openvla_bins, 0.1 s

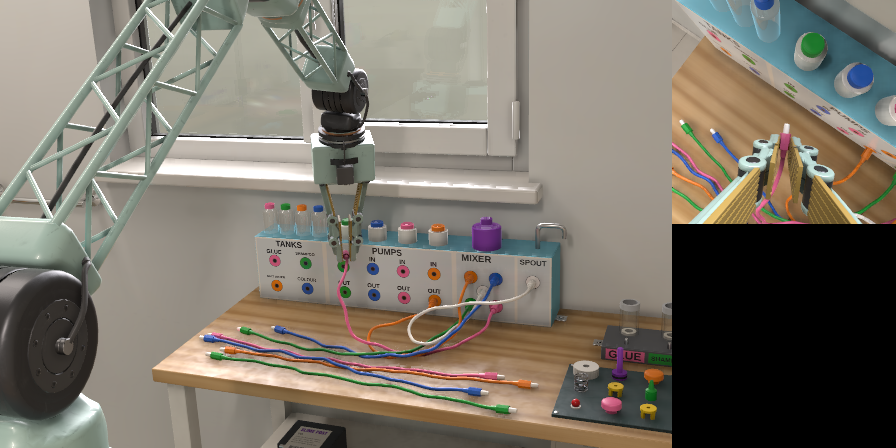R 20 50 1852, 4 89 45, 100 -7 6, 13. Camera 761, -6 -95 -29

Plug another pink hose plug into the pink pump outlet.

140 136 128 129 141 132 0
